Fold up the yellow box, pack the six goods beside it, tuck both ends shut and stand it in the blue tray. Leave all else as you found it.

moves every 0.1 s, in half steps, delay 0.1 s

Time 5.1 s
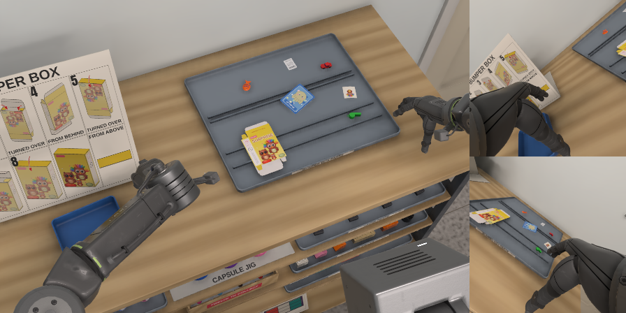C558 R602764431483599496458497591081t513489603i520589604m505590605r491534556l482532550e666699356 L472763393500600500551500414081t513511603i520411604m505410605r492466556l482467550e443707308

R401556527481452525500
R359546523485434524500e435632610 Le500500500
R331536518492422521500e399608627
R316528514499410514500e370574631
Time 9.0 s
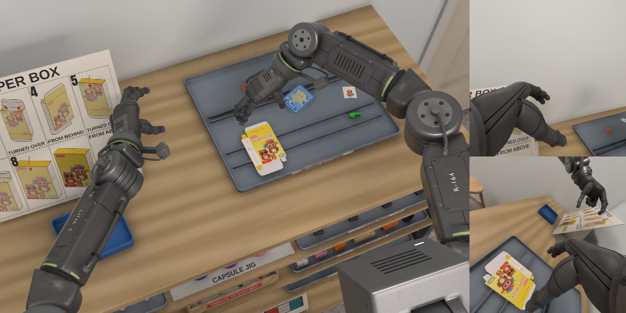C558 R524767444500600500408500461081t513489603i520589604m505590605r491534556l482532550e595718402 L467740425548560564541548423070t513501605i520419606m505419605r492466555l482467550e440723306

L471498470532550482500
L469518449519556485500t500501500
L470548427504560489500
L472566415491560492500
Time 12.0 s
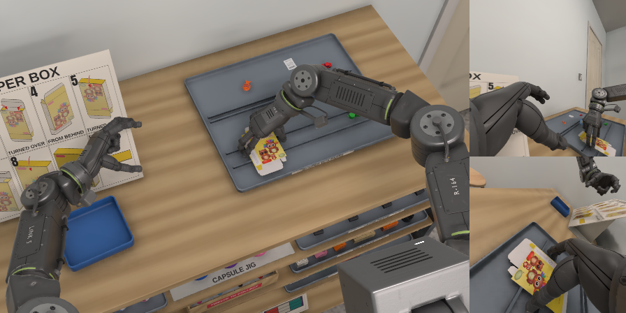C558 R527792438498600499408498461081t513489603i520589604m505590605r491534556l482532550e601729402 L460749409581547535506552415072t513503605i520419605m505419605r492466556l482467550e441718307

hold
R500502498
R500504498
R502506498
R502506498
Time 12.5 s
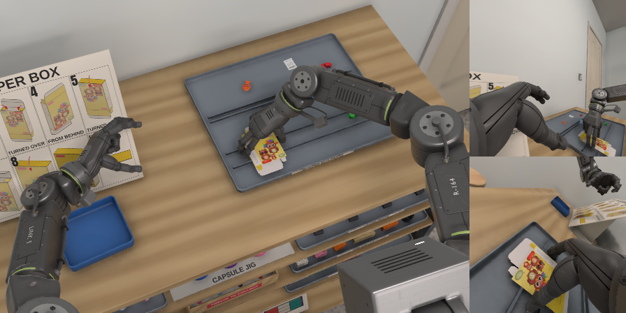C558 R527793438498600499408498461081t513489603i520589604m505590605r491534556l482532550e600729402 L460749409581547535506552415072t513503605i520419605m505419605r492466556l482467550e441718307

R502506498
R500506498
R500498498
hold
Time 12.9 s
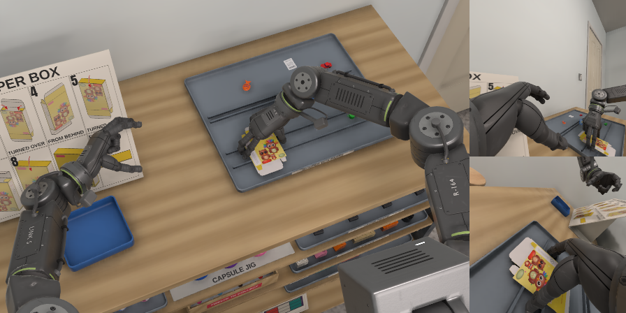C558 R527793438498600499408498461081t513489603i520589604m505590605r491534556l482532550e600730402 L461749409581547535506552415072t513503605i520419605m505419605r492466556l482467550e441718307

hold
hold
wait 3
R500498498500502500500
Rt500503501i500495501m500497500
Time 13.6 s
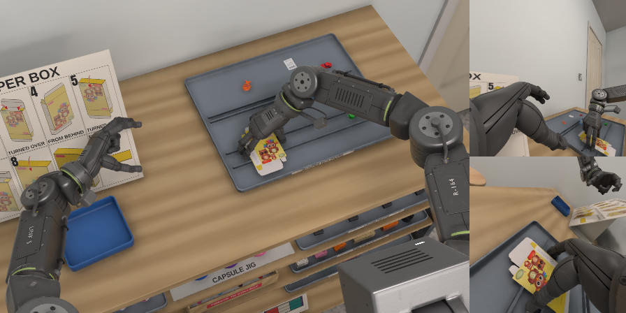C558 R527793438498600499408498461081t513489603i520589604m505590605r491534556l482532550e600730402 L460749409581547535506552415072t513503605i520419605m505419605r492466556l482467550e441718307

Rt500505501i500492501m500495500
Rm500495500
R503498496t500504501i500495500m500495500
Rt500502500i501500500m500495500
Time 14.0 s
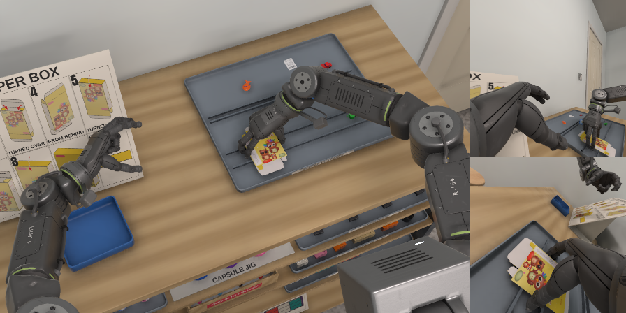C558 R527793438498600499408498461079t513493604i520582605m505586605r491534556l482532550e600729402 L460749409581547535506552415072t513503605i520419605m505419605r492466556l482467550e441718307

Ri500501500m500495500
Rm500495500
Rt500505501i499497500m500499500
R500498498t500510502i500494501m500498500r500500499l500501499
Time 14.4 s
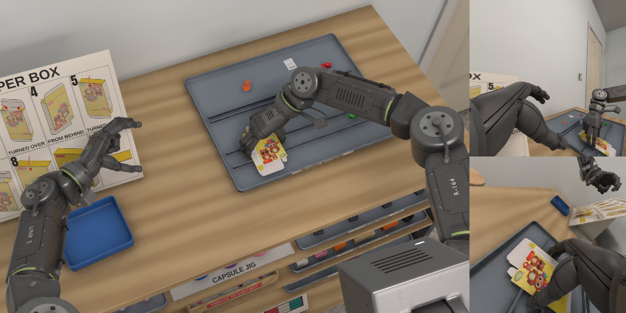C558 R527793438498600499408498461076t513493604i520583605m505581605r491534556l482532550e601729402 L460749409581547535506552415072t513503605i520419605m505419605r492466556l482467550e441718307

Rt500515502i500493501m500496500r500500497l501500498
Rt500514502i500493501m500495500l501500498
Rt500514502i499491501m500494500l501500498
Rr500500498l501500498
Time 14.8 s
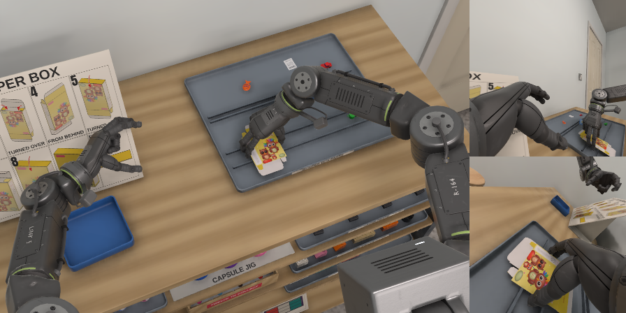C558 R527793438498600499408498461072t512496604i520582605m505579605r491534553l482533548e600729402 L460749409581547535506552415072t513503605i520419605m505419605r492466556l482467550e441718307

Rm500497500r500500498
Rt501513501r500500498l500500498
hold
Rr500500498l500500498
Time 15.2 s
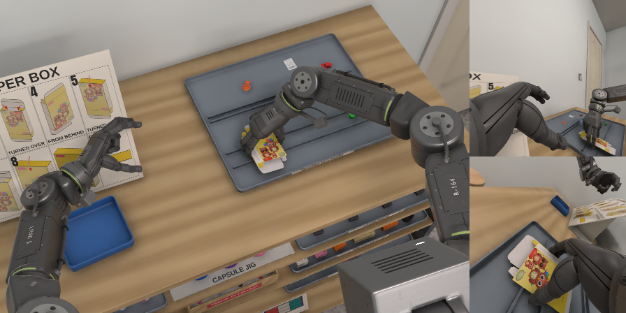C558 R527793438498600499408498461069t512497605i520581605m505576605r492534551l482533546e600729402 L460749409581547535506552415072t513503605i520419605m505419605r492466556l482467550e441718307

hold
hold
Rt501510500i500491500m500496500r500501498l500501499
Rm500496500
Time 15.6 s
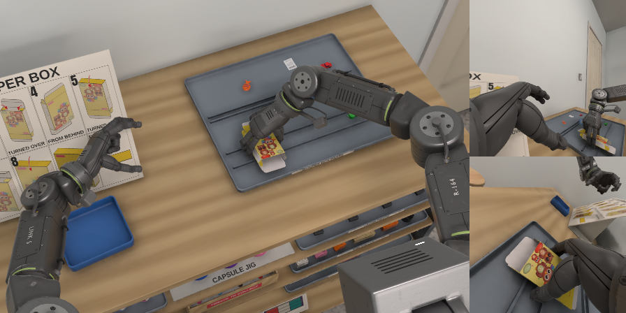C558 R527793438498600499408498461059t513504605i519575606m505575605r492533550l482533544e600729402 L460749409581547535506552415072t513503605i520419605m505419605r492466556l482467550e441718307

Rt500509500i500496500m500495500
Rt500511499i500496500m500495499r500501499l500501499
Rt500512499i500495500
Rt501513498i499492499m500495499
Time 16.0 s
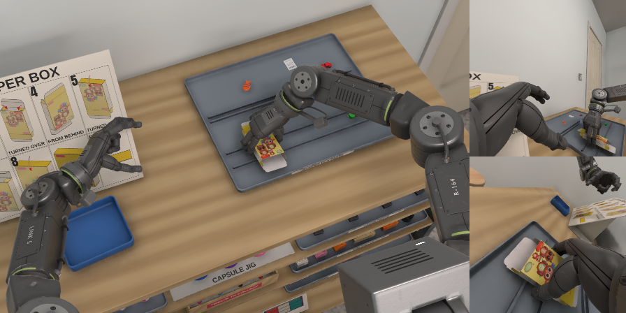C558 R527793438499600499408498461050t513508605i520572606m505569605r492535548l482534543e600729402 L461749409581547535506552415072t513503605i520419605m505419605r492466556l482467550e441718307

Rt501514498i499490499m500495499r500501499
Rt501515498i499489499m500494500
Rt501517498
hold
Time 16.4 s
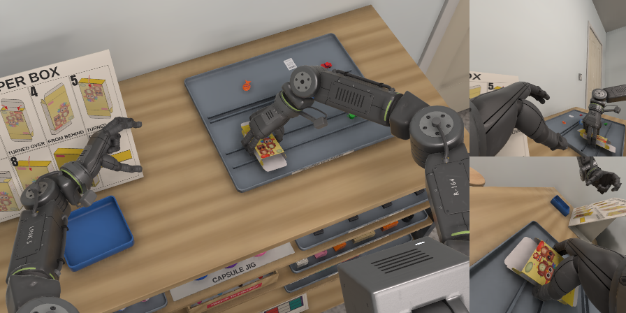C558 R527793438499600499408498461047t512508604i520570605m505566605r492536547l482535543e600729402 L460749409581547535506552415072t513503605i520419605m505419605r492466556l482467550e441718307

hold
Rt501509500i500495500m500498500
Rt500501500i500499500m500499500
Rt500499500i500501500m500501500
Rt500499500i500502500m500502500
Rt500498500i500502500m500503500
Rt500497500i500502500m500503500
Rt500492500i500508500m500510500r500499502l500499502
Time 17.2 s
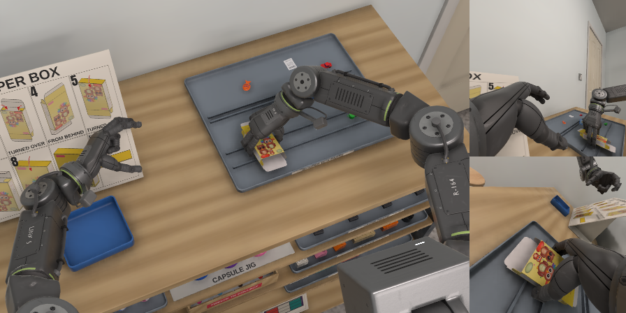C558 R526793438499600499408498461052t512506605i520572605m505568605r492536547l482535543e600729402 L460749409581547535506552415072t513503605i520419605m505419605r492466556l482467550e441718307

Rt501485499i499510500m500514500r500498505l500499504
Rt501485498m500512500r500499504
Rt501488498i500505500m500507500
Rt500496499r500500502l501499503
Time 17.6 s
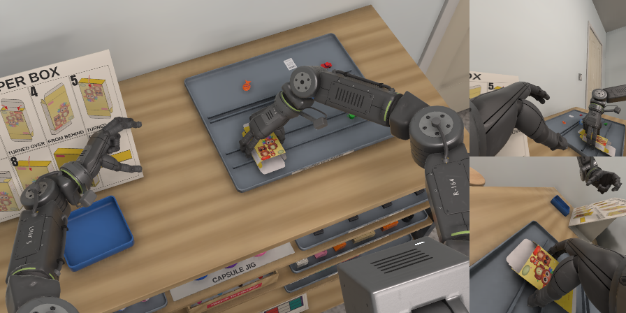C558 R527793438498600499408498461076t513493604i519582605m505581605r492534551l482534546e600729402 L460749409581547535506552415072t513503605i520419605m505419605r492466556l482467550e441718307

Rt500503501
R501492496t500502501i500502501m500505500
R501478496t499500500i500503500m500506500r500500502l500500502
R503462495496500497500i500504499
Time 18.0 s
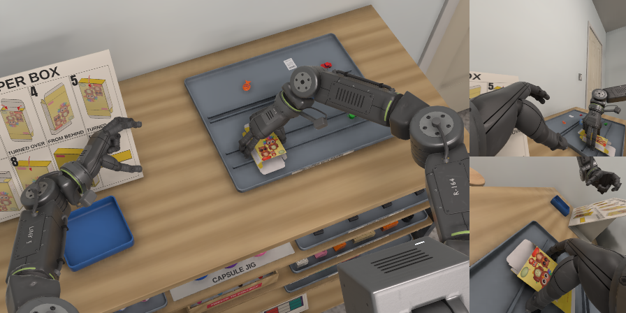C558 R527793438498600499408498461081t513491604i520585605m505584605r492534553l482533549e601729402 L460749409581547535506552415072t513503605i520419605m505419605r492466556l482467550e441718307

R507454487487500493500t500499500
R513450478474500487500r500500502
R516452469463500482500
R514460468463500482500
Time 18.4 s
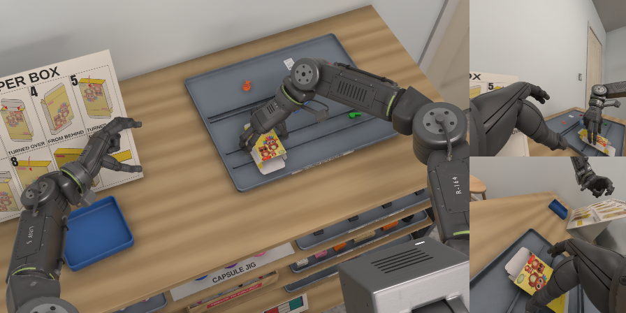C558 R528786437502600493408499462081t513489603i520589604m505589605r492534555l482533550e600726402 L460749409581547535506552415072t513503605i520419605m505419605r492466556l482467550e441718307

R511474478476500487500
hold
hold
hold
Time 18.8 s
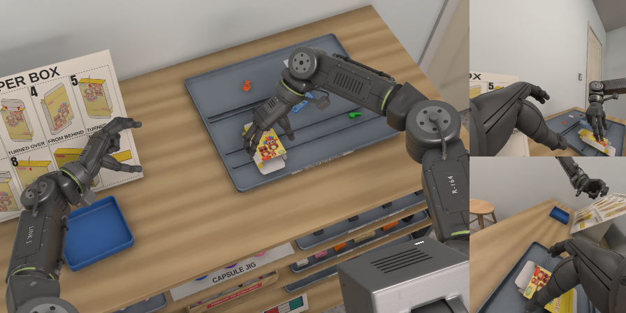C558 R530781432510597477408500462081t513490603i520589604m505589605r492534556l482533550e597725402 L460749409581547535506552415072t513503605i520419605m505419605r492466556l482467550e441718307

hold
hold
hold
R502500498
hold
R502500498
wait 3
Rr500499502
Ri499500500m499500500r500498516l501497509
Ri498500500m498500500r497519540l500506530
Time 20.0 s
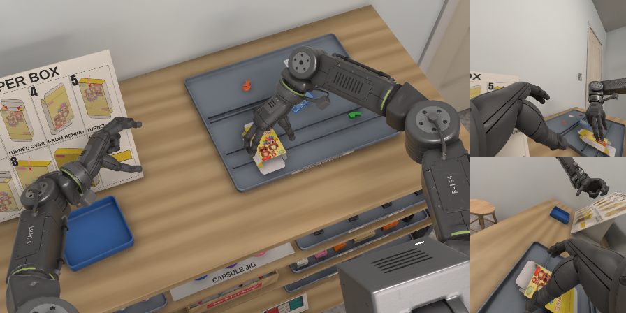C558 R530781433510597477408501462081t513490603i520589604m505589605r492534556l482533550e597725402 L460749409581547535506552415072t513503605i520419605m505419605r492466556l482467550e441718307

Rr496549543l496532540
Rr498552529l493556525
Rr500536508l494545508
Rr501517499l498524496
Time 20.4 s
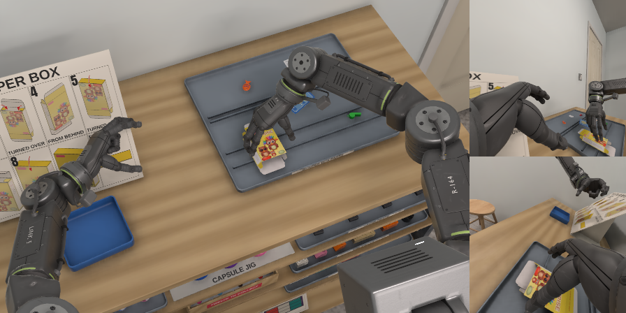C558 R530781433510597477408501462081t513490603i518589604m504589605r488572604l479560592e597725402 L460749409581547535506552415072t513503605i520419605m505419605r492466556l482467550e441718307

Rr500508498l500509496
R500510498i500496501r500501499l500503499
R500532500498498502500t500506501i500494502m500498500
R498548500498496502500t500501500i500497501r500499500l500501500e468528498
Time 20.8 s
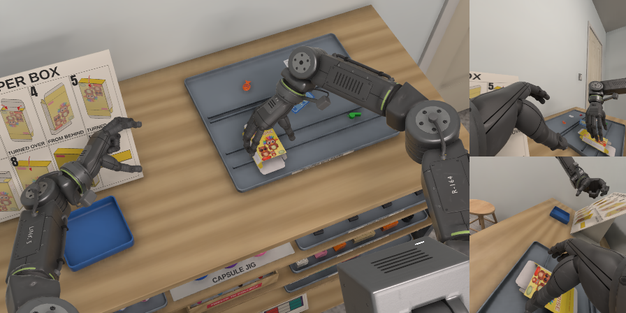C558 R530781433510597477408501462081t513490603i518588604m504589605r489588602l477586587e597726402 L460749409581547535506552415072t513503605i520419605m505419605r492466556l482467550e441718307

R500550500t500502500m500497500r500499500l500499500
R500536498i500501500
Rt500501501
R501506496
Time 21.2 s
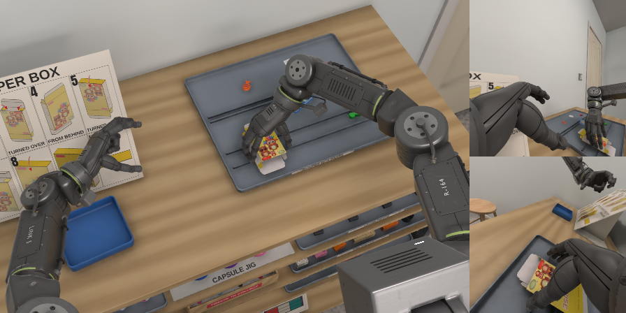C558 R530789433510596476408500460081t513493604i518585605m504586605r489586602l477583588e593730402 L460749409581547535506552415072t513503605i520419605m505419605r492466556l482467550e441718307

hold
Rt500506500i500496500m500495500r500496500l500495502
hold
Ri500496500m500495500r500496500l500495502
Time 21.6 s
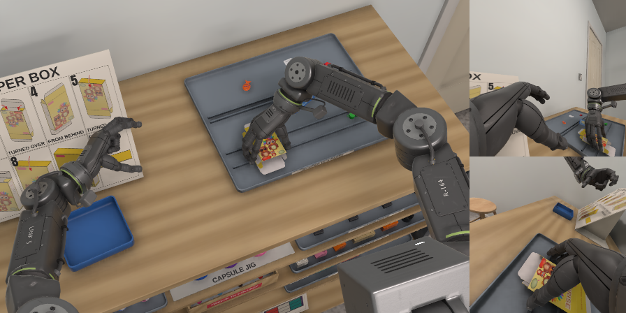C558 R530790433510597476408500460078t513494605i518584606m504585605r489585602l477581589e593730402 L460749409581547535506552415072t513503605i520419605m505419605r492466556l482467550e441718307

Rt500504500i500497500m500495500r500496500l500495501
Rt500506500i500496500m500495500r500496500l499496500
Rt500506500m500495500r500496500l499497500
Rt499501500i500496500m500495500r500496500l499504499
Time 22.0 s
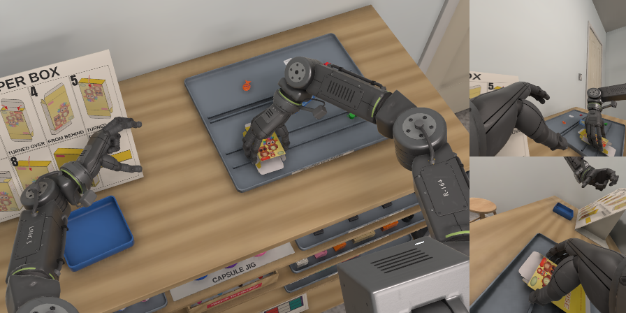C558 R529790433510597476408500460066t513500604i518579606m504578605r489580602l478571593e593730402 L460749409581547535506552415072t513503605i520419605m505419605r492466556l482467550e441718307

Ri500496500m499500500r500495500
Rm500501500r500495500
Ri500496500r500495500
Rt500509501i500498500m500497500r500499500
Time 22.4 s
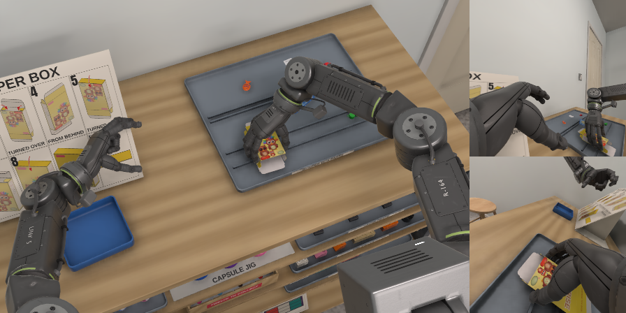C558 R529790433510597476408500460063t513500604i518575606m503577605r489575602l477574592e593730402 L460749409581547535506552415072t513503605i520419605m505419605r492466556l482467550e441718307

Rt501518500i500495500m500495500r500499500
Rt501525499i500491500m500493500r500498500
Rt501520498i499489500r500497500
Rt501520498i499486500m500493500r500496500
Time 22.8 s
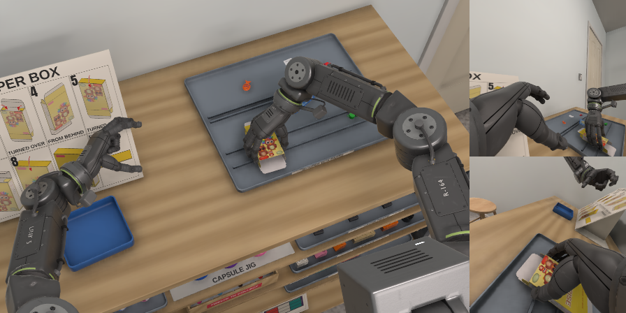C558 R530790433510597476408500460057t513506605i518575605m503575605r489574602l477575592e593730402 L460749409581547535506552415072t513503605i520419605m505419605r492466556l482467550e441718307

Rm500493499
hold
hold
hold
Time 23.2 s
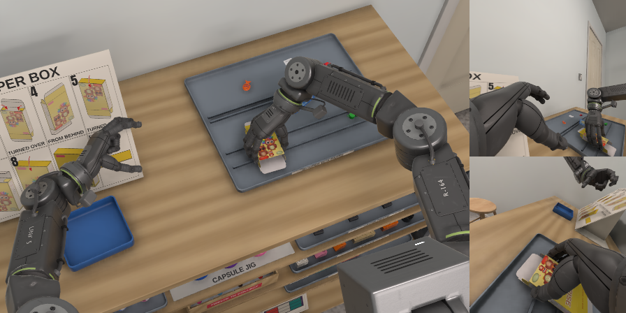C558 R529790433510597476408500460056t513506605i517574606m503574605r489573602l477575592e593730402 L460749409581547535506552415072t513503605i520419605m505419605r492466556l482467550e441718307

Re496518499
Re498526498
Rt499521497i500487499e498532498
R502484498
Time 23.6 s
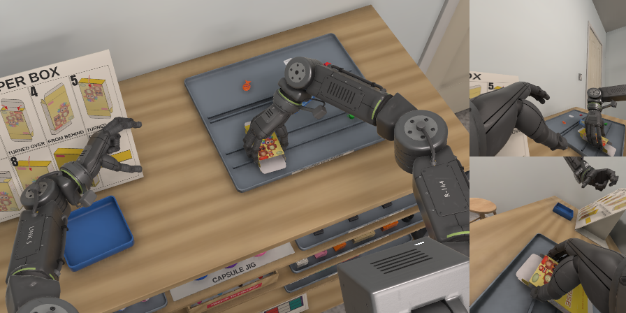C558 R529790433510597476408500460056t513506605i517574606m503574605r489573602l477575592e594732402 L460749409581547535506552415072t513503605i520419605m505419605r492466556l482467550e441718307

R502456498
R497434495502506502500
R487430491500518510500
R476440485500534518500
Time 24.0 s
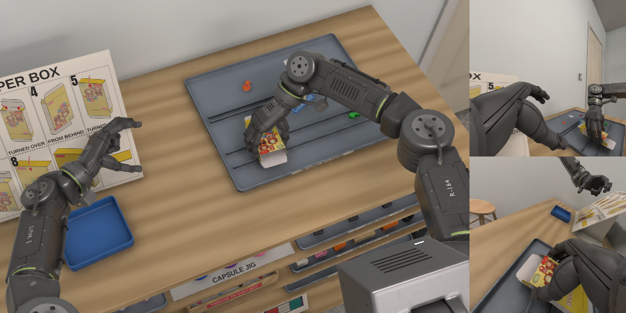C558 R529782433508597476407498463056t512505604i517573605m503573605r489573602l477575592e598731402 L460749409581547535506552415072t513503605i520419605m505419605r492466556l482467550e441718307

R467456483500548529500
R461464480502558533500
R457472479501564537500
R456474477501564537500
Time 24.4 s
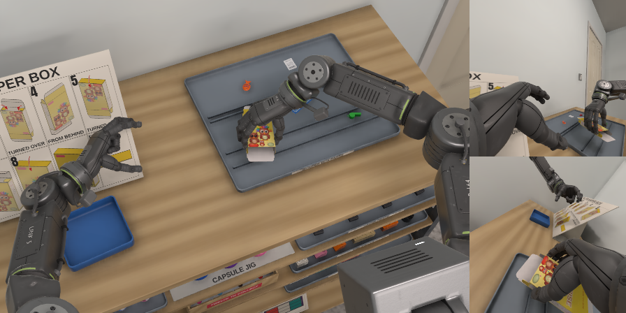C558 R522776430488597477402485489056t512505604i517573605m503573605r489573602l477575592e608730402 L460749409581547535506552415072t513503605i520419605m505419605r492466556l482467550e441718307

R454476477500564539500
R458478477501558535500
R467482481501544527500
R476486485500530518500
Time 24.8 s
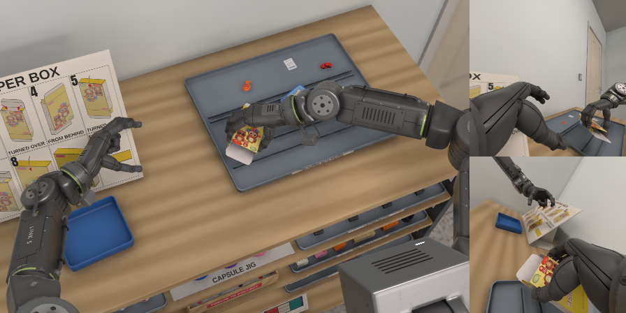C558 R514772427461591488409465524056t512505604i517573605m503573605r489573602l477575592e619730400 L461749409581547535506552415072t513503605i520419605m505419605r492466556l482467550e441718307

R482492488501522515500t501521498i500488500m500495500
R484494491502522513500e483446505
R485494483500518512500e491470502
R483492480500516512500e502522500 Le503500505
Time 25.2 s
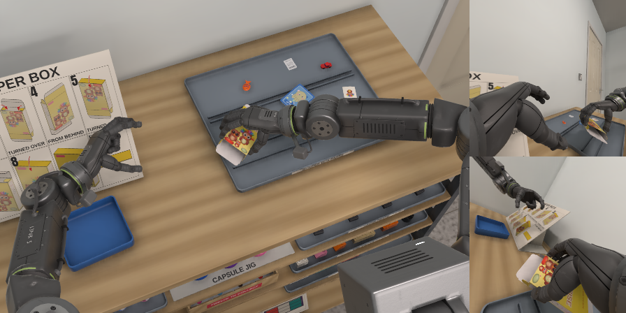C558 R510770426452588495417457537056t512505604i518574606m503574605r489573602l477575592e620723400 L460749409581547535506552415072t513503605i520419605m505419605r492466556l482467550e441718307

R480490480499524516500e514598493 Le504502503
R474486485502536521500e509638485
R469482490503546525500e492644480
R464478489504556531500e471644474
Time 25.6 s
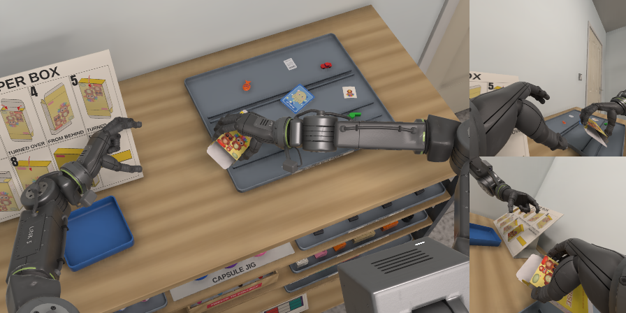C558 R505768423443582504430449550056t512505604i518574606m503574605r489573602l477575592e621739398 L461749409581547535506552415072t513503605i520419605m505419605r492466556l482467550e441717307

R456478483503562535500
R451476478503566537500
R450474476502566539500 L506500499
R448476475502566539500 L531510506
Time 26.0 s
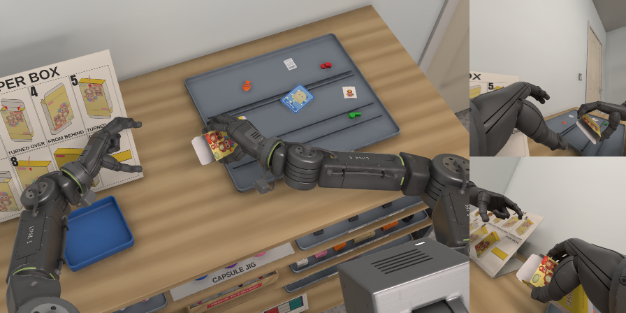C558 R498764421434571524459439567056t512505604i518574606m503574605r489573602l477575592e614756394 L460749409581547535506552415072t513503605i520419605m505419605r492466556l482467550e441718307

R452478476501562535500e381580452 L558522516
R467486481501544525500 L578530519
L578530519
L555520513
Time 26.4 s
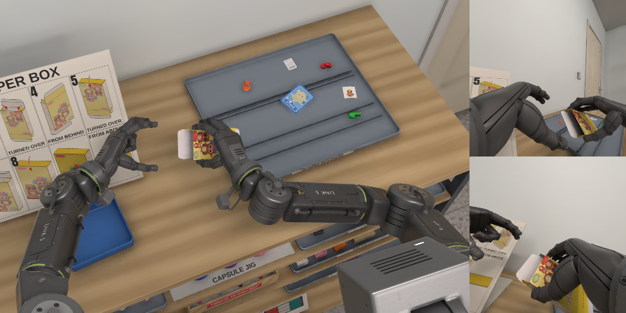C558 R491761418433558546495434575056t512505604i518574606m503574605r489573602l477575592e596771386 L469753412581547535506552415072t513503605i520419605m505419605r492466556l482467550e441719309

L529508506
hold
hold
hold
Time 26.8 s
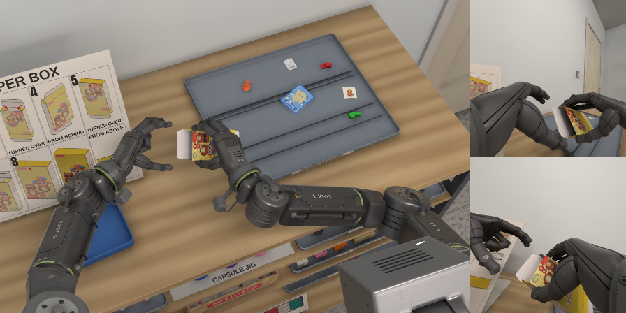C558 R490761418433557547496434575056t512505604i518574606m503574605r489573602l477575592e594772385 L474755413581547535506552415072t513503605i520419605m505419605r492466556l482467550e442721310

hold
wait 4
Rt502521498
hold
R502498500
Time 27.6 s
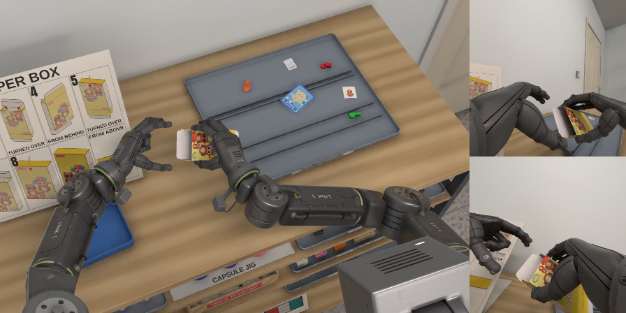C558 R490761418433557547496434575056t513505604i518574606m503574605r489573602l477575592e594772385 L474755413581547535506552415072t513503605i520419605m505419605r492466556l482467550e442721310

hold
hold
R502498498
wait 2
L513508505500506492500
L531522516498514479500
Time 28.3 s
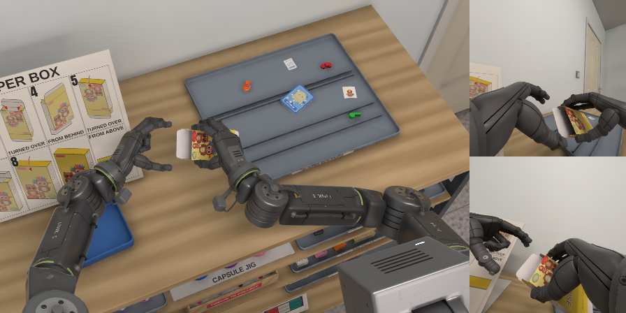C558 R490761418433557547496434575056t513505604i518574606m503574605r489573602l477575592e594772385 L475755414582546534506552415072t513503605i520419605m505419605r492466556l482467550e443721311

L547530521497518475500
L549526520498514479500
L538516512498508487500
Rt500521498m501495499 L522506504
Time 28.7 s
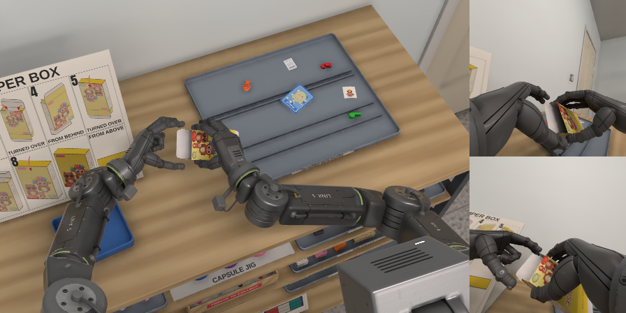C558 R490761418433557547496434575056t513505604i518574606m503574605r489573602l477575592e594772385 L481759417589536526505550414072t513503605i520419605m505419605r492466556l482467550e447727318

L510500500500502498500
hold
Lt500494500i500506500m500506500
Lt500488500i500512500m500511500
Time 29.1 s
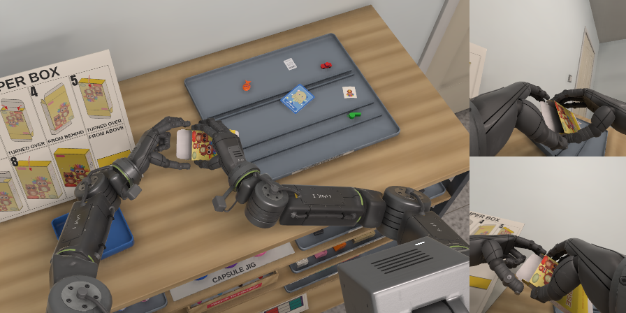C558 R490761418433557547496434575056t513505604i518574606m504574605r489573602l477575592e594772385 L483760417590535525504550414070t513502605i520420605m505420605r492466556l482467550e448729319

Li500512500m500512500
L501498496t500489500i500510500m500511500
Lt500497500i500501500m500502500r500500499
Lt500496500i500502500m500502499r500500498l500500498
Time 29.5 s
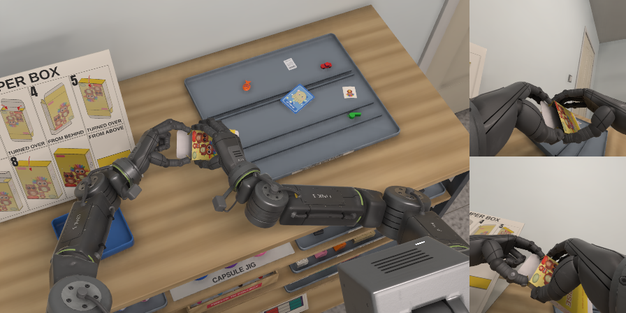C558 R490761418433557547496434575056t513505604i518574606m504573605r489573602l477575592e594772385 L483760417590535525505550414046t513490605i520432605m505432606r492466556l482467550e448729319

L502498498500494508500t500496500i500503500m500502500r500500497
L505496497500484520500m500503500
L505494495502476531500m500502500r500500498l501499498
L508492491501472535500t500497499i500504499m500503499r500499498
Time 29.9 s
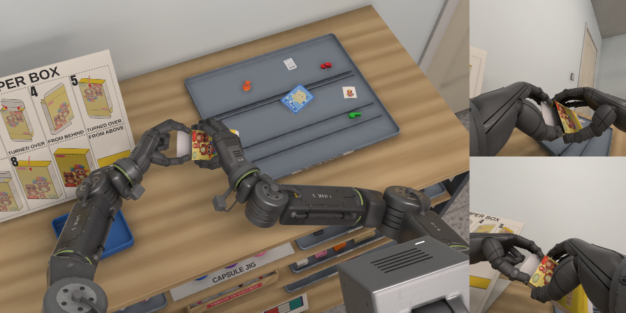C558 R490761418433557547496434575056t513505604i518574606m504574605r489573602l477575592e594772385 L483760418586541530506551414041t513487605i520433605m505434605r492466553l482467548e447728318

L508492491503472537500t500497499
L510492492501472537500i500504500l500500499
L510494492501472537500t500499500
L512494492501472537500t500501500i500503500
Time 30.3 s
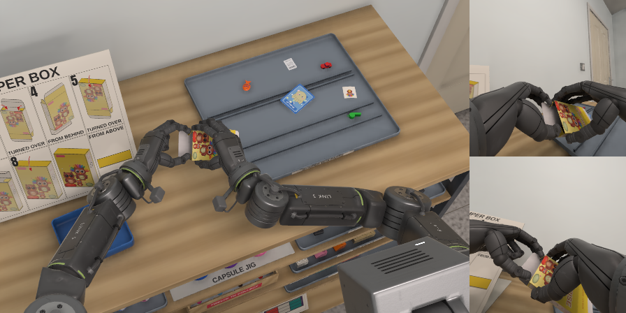C558 R490761418433557547496434575056t512505604i518573606m504573605r489573602l477575592e594772385 L484759417567559545510553416036t513484604i520434605m505436604r492466551l482466546e441725309

L512494492501474535500
L510494492502476533500t500502501i500502500m500500501r500500501l500500501
L508494491502482523500t500502501m500499501
L507492493502490513500t500502500r500500502l500500502
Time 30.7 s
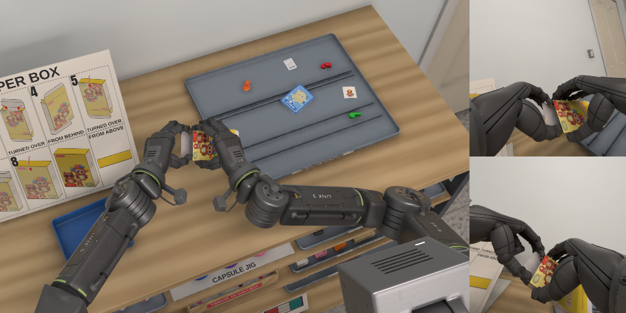C558 R490761418433557547496434575056t512505604i518573606m504573605r489573602l477575592e594772385 L484758416549569553511555417038t512485604i520433605m505436605r492466552l482467547e440731305

L507492493502498502500t500502500
L506490491501502496500t500501500r500501503l501501502
L508488489500506492500l500501502
L508490489500508492500r500500502l500500501
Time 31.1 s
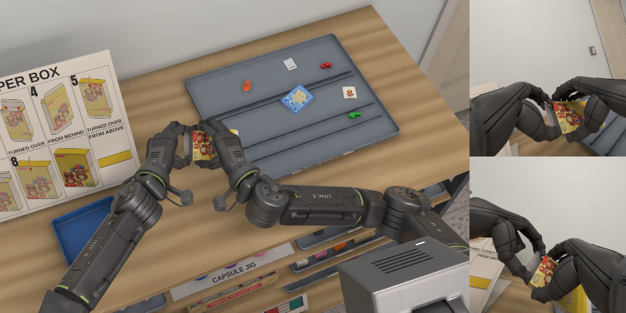C558 R490761418433557547496434575056t512505604i518573606m504573605r489573602l477575592e594772385 L485757415546570554512556418040t512487604i520433606m505435605r492466554l482467549e439735303

Li499503500l500500501
Li500501500
L502498498i500499500
Li500499500
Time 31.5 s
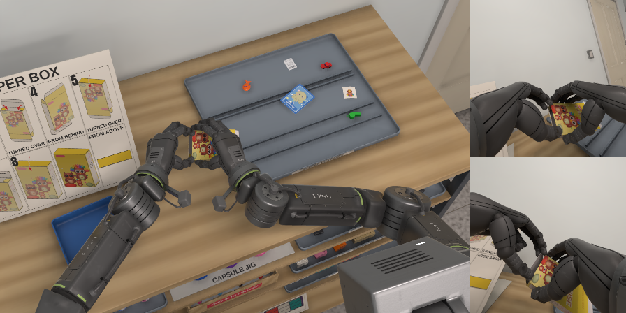C558 R490761418433557547496434575056t512505604i518573606m504573605r489573602l477575592e594772385 L486756414550569553511555418039t513487605i520435606m505435605r492466556l482467550e439732303

Lm501500500
L503496496501502496500
L505496495499504494500
L507496495500508490500m500500499
L507496495500508490500
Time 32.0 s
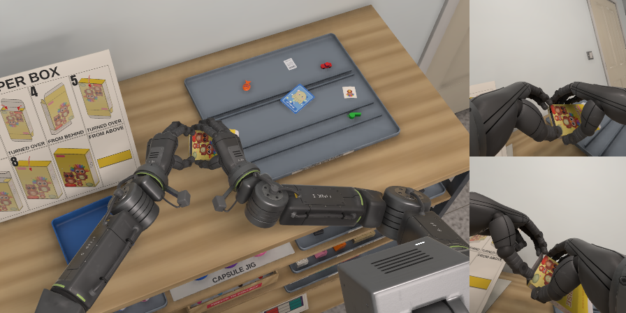C558 R490761418433557547496434575056t512505604i518573606m504573605r489573602l477575592e594772385 L486756414552568552511555417039t513487605i520435606m506435606r492466556l482467550e439731303

L505496497
hold
Lm500500501
Rt502522498m499495500r501497500
